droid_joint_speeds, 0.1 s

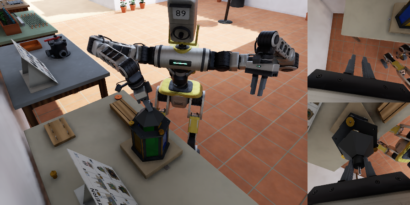R joints 123 36 -110 93 -46 79 120, 431 -97 312, -13 33 -94, -94 -35 0, 29. L joints 137 80 -93 121 -75 106 -3, 347 340 388, 39 0 -92, -65 -71 -27, 20. Torso joints 356. Base. Camera 1101 81 873, -77 -18 -62, -22 98 -1

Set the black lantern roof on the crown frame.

[-0.05, 0.01, -0.02, 0.06, -0.05, -0.08, 0.01, 0.82, 0.00, 0.00, 0.00, 0.00, 0.00, 0.00, 0.00, 0.81, -0.001, 0.000, 0.000, 0.00]
